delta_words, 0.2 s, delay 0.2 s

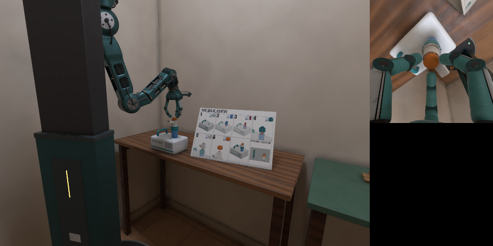R -58 168 1084, 2 100 2, -32 3 -95, 34, tips 0 -27 152, 21 12 152, -22 13 152. Base. Camera 392, 0 20 98, 100 -1 0

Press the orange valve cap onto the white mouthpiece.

R left 7 up 13 near 8 tipaway 8 tipright 8 open 35t500483501i516509501m484509501 B500500500
